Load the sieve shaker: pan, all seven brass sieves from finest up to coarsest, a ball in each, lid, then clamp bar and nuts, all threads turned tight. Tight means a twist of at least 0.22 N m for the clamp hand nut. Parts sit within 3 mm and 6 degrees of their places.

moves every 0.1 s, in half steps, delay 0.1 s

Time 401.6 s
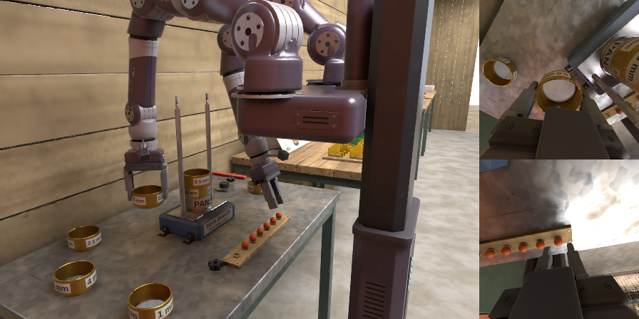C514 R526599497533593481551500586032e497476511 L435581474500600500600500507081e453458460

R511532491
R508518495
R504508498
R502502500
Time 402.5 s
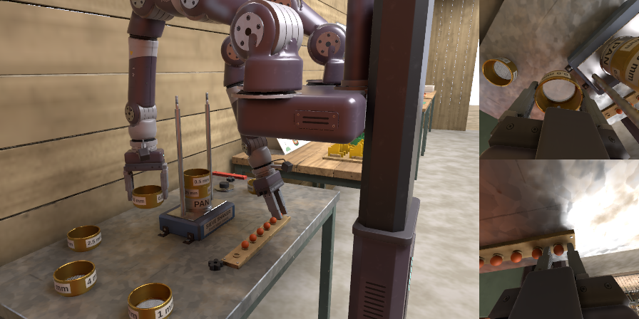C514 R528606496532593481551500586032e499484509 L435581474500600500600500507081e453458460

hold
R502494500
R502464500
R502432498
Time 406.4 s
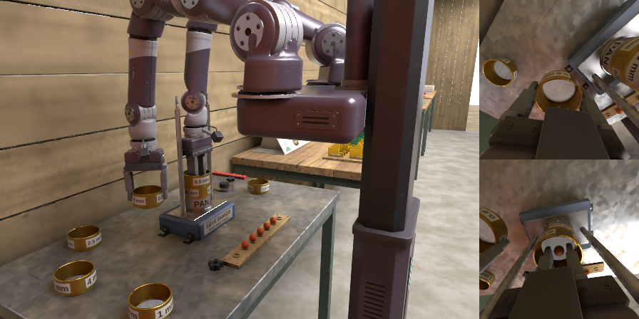C514 R467576495500600500551500586028e485451495 L435581474500600500600500507081e453458460

R538444478 L530486483
R568468461 L555476468
R579490466498500496500 L562472462
R574504480495500492500 L559474464
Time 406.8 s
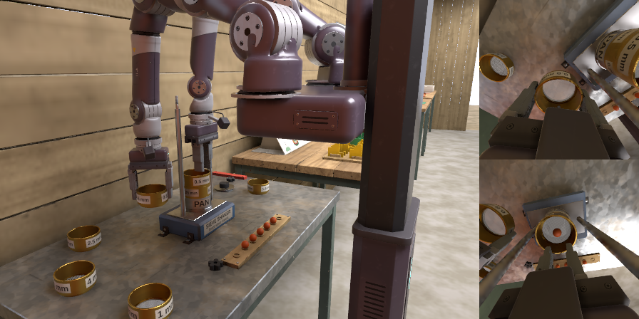C514 R473566490499600500551500586028e491441491 L440578471499600500600501507081e455454460

R568514493495500492504 L555476470
R567522511493500489500 L562474476
R569530529489500487500 L572468481
R575538543488500483500 L580462494
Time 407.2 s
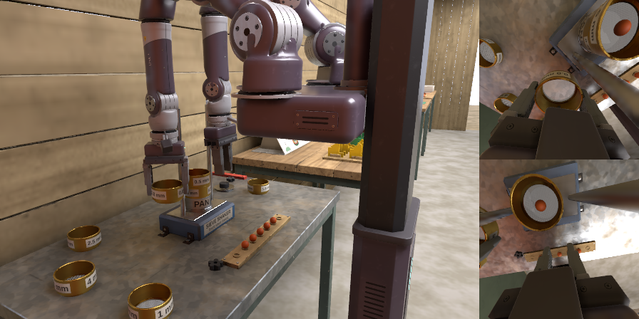C514 R487568489505600498551499586032e493442491 L453573464500600500600500507081e459447459

R582544554488500479500 L582458518
R583548562488500477500 L579458542
R579546564486500477500 L573460563
R574544561488500477500 L560462578
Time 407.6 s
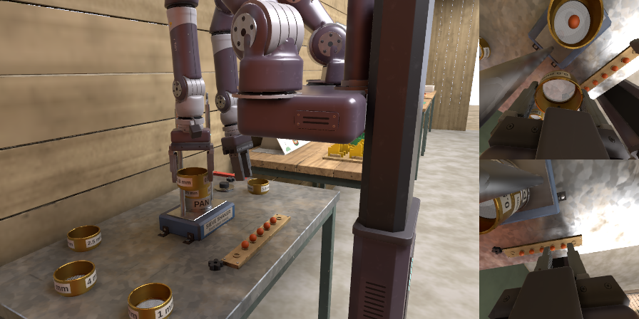C514 R503577500518598489551500586032e495452506 L469565468499600500600501507081e473438464

R559536550490500481500 L539466589
R544526536495500486500 L511470593
R522512518 L470480585
R508504503 L441490570
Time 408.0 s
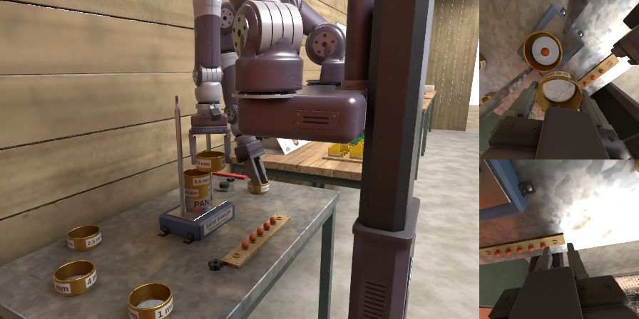C514 R515585511531593480552501586032e494462524 L478558485500600500600500507081e486433469

R502500498 L435496549
L449498531
L475498515
L492498505
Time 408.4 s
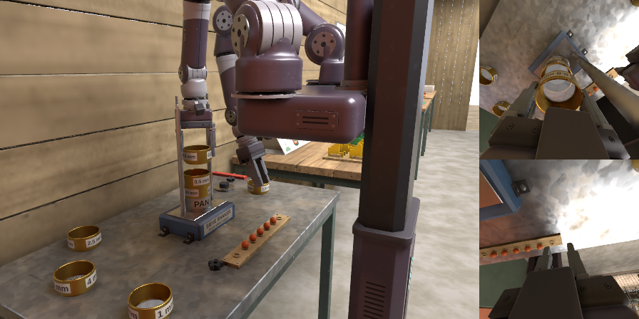C514 R516585512532593481552500586032e494463525 L467557496501600500600499507081e481437470

hold
hold
hold
hold
R500500498
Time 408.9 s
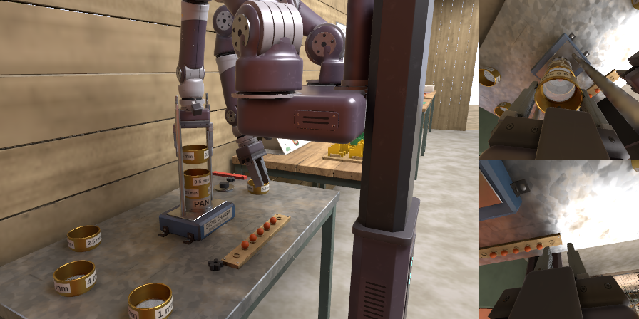C514 R516585512532593481552500586032e494463525 L465557497500600500600500507081e480437470

hold
hold
R500500500 L504520496
L506538495
L504540496
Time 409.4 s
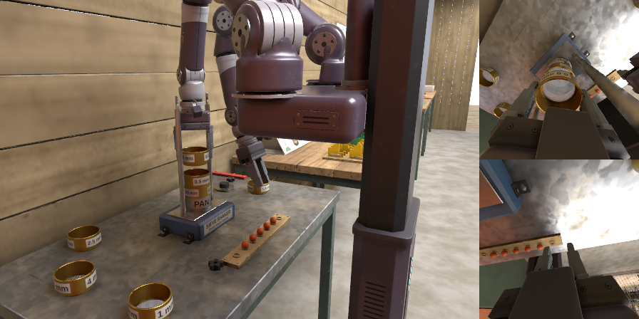C514 R516586512532593481551500586032e494463524 L466559496500600500600500507081e480438471

L502530498
L502522498
L502514500
L502510500
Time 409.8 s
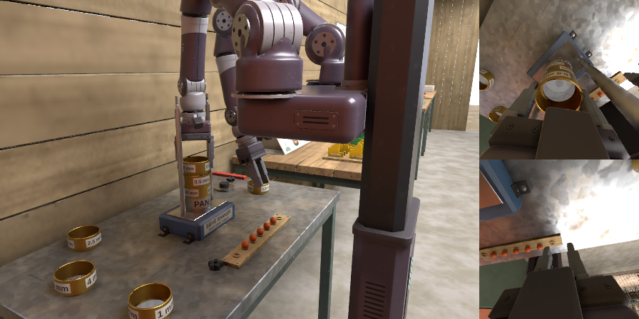C514 R515586512532593481551500586032e494463525 L466566496500600500600500507081e478444474

L500506500
L502504500
hold
hold
L500504498500500500513
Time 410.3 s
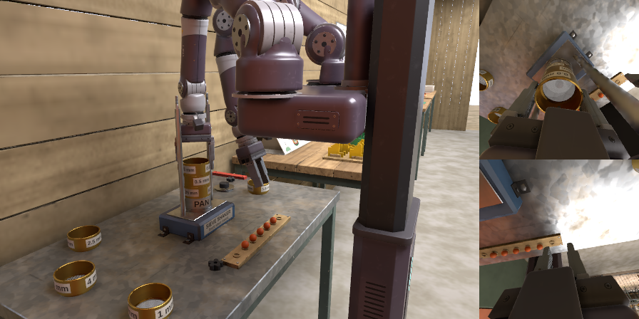C514 R515586512532593481551500586032e494463524 L466566497500600500600500507081e478445474

hold
hold
L502500500
L502482500
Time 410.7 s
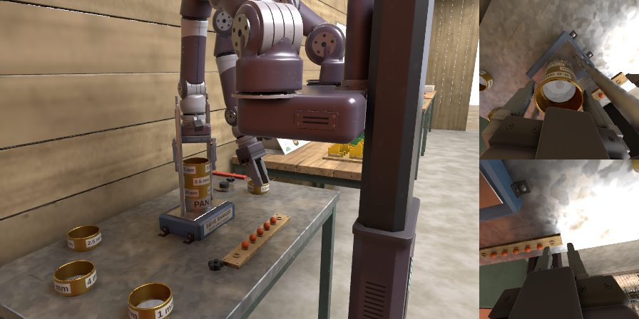C514 R515586512532593481552500586032e494463525 L466567497500600500600500507094e478445475

L502450500
L519436488
L551450467
R504506481 L567476443
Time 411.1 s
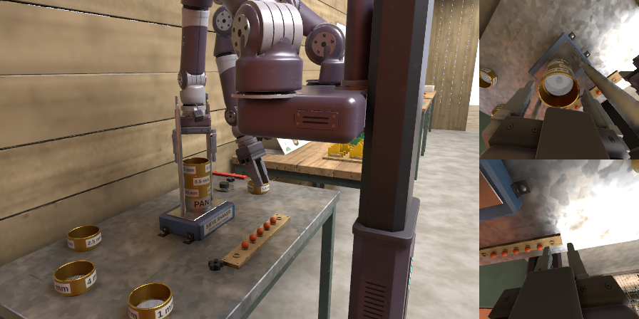C514 R515586512532593481552500586032e494463525 L467559496500600500600500507094e481438471

R509518453 L560500422
R513530426 L537518406
R515538410 L512530398
R513536414 L496534396
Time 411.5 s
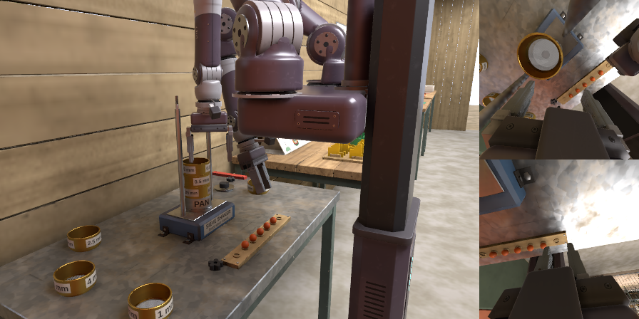C514 R517589504532593481551500586032e492467516 L478558481500600500600500507094e485433468

R513530432498500500500 L490534397
R508518457 L486534399
R504508481 L480534402
L476534402
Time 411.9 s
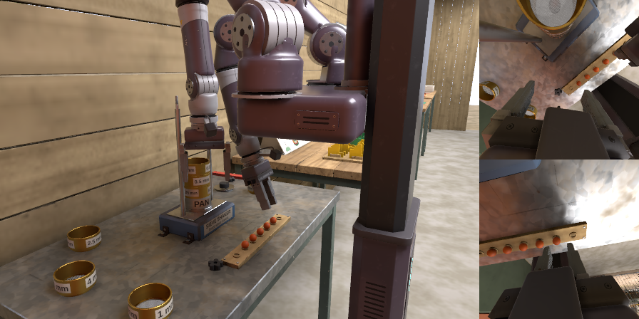C514 R519596489532593482551499586032e495473501 L476566460500600501600500507094e473439463

L474536402
L470536403
L466536403
L464536405
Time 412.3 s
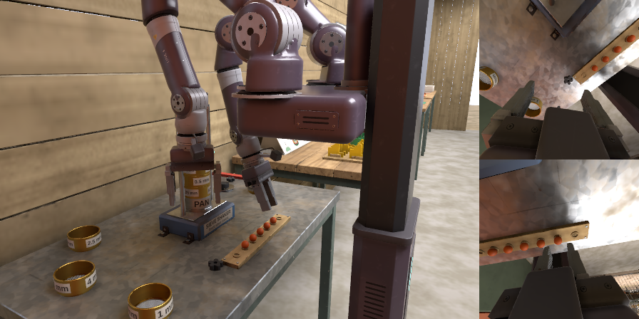C514 R519596489532593481551500586032e495474500 L470573439500600501600500507094e455449448

L466536405e441540369
L464536405e454538364
L464536405
L464540407498498500500
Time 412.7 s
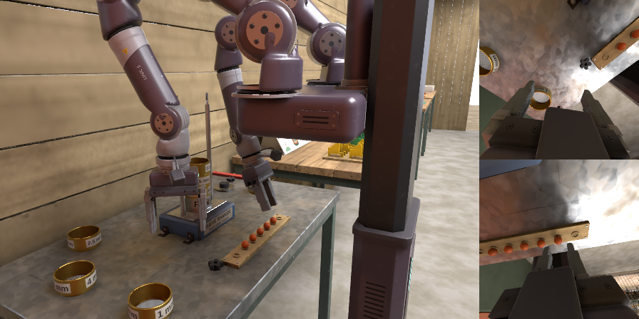C514 R519596489532593481551500586032e495473501 L463581419500600501600500507094e442458420

L465544409
L470544421
L476542440
L484530465
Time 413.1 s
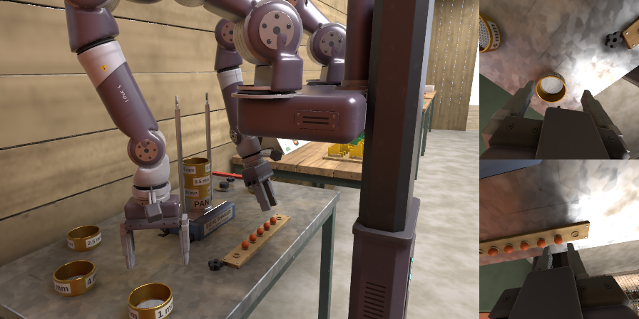C514 R519596489532593481551500586032e495473501 L456590400501600501600499507094e441465396

L492514485
L498502496
L500498500500500502500
hold
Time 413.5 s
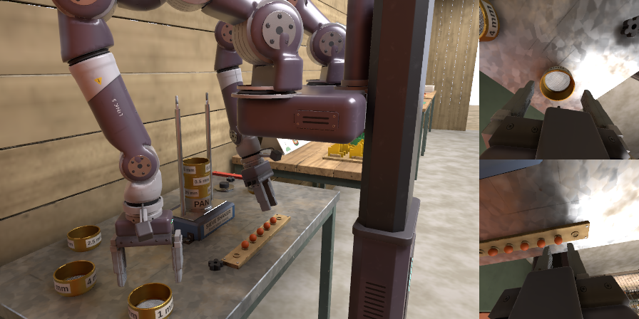C514 R519596489532593481551500586032e495474500 L454594395500600500600500507094e442468391

hold
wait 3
L500500502
hold
hold
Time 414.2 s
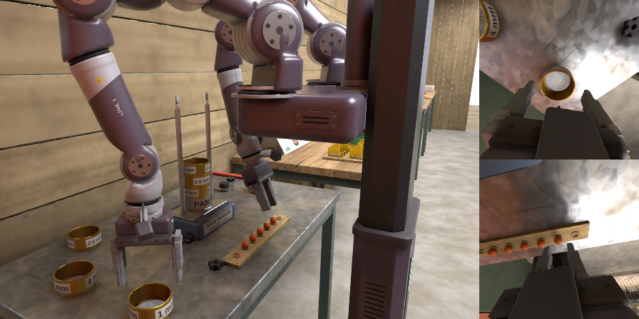C514 R519596489532593481551500586032e495474500 L454594396500600500600500507094e442468391

hold
R510524495 L499528494
R517546488 L499556490
R519546488 L499562492
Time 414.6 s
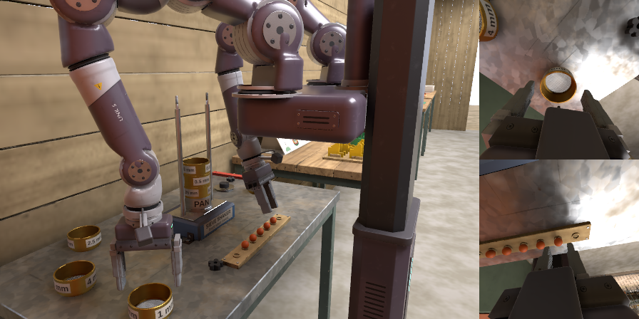C514 R521599488532593481551500586032e496475500 L454598395500600500600500507094e442470391

R513534493 L500548496
R508520497 L502528500
R504510500 L502512502
hold
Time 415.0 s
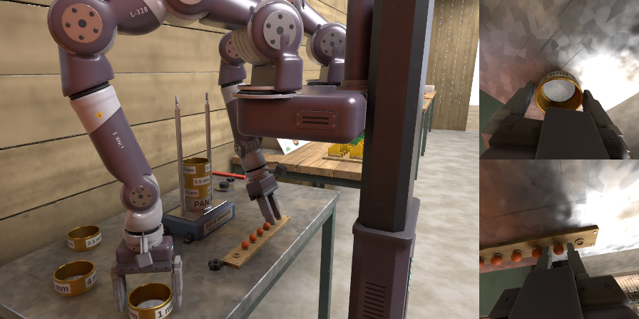C514 R523606486532593481551500586032e498483498 L453607394500600500600500507094e441481389

hold
hold
R500500500500500500477 L502500500500500500476
hold
hold
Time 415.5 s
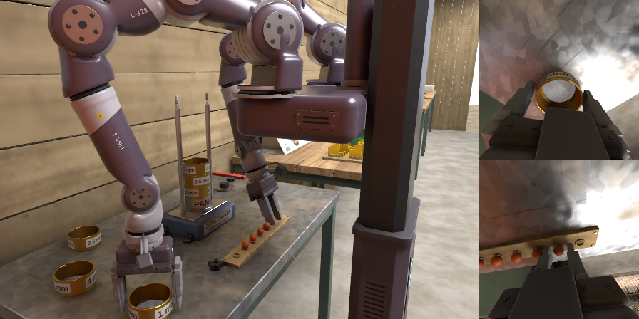C514 R523606486532593481551500586019e498484498 L453607394500600500600500507092e441482389

hold
hold
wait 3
R502494500 L500494500
R502464500 L500470500
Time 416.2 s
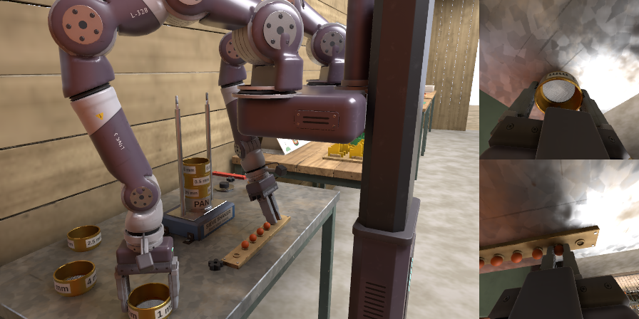C514 R523606486532593481551500586018e498484498 L454607394500600500600500507081e441482389

R500432500 L502440504
R498410500 L506420516
R492400501502500502500 L511414533
R466404501505500508500 L518426556
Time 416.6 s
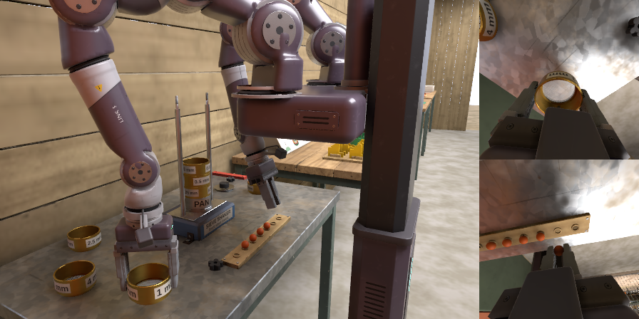C514 R522591486531593481551500586018e499471498 L454594396499600500600501507081e442471391

R440414502507500511500 L524444578
R418424502510500515500 L527454588
R408432501512500519500 L527458590
R404436502514500521500 L527458590
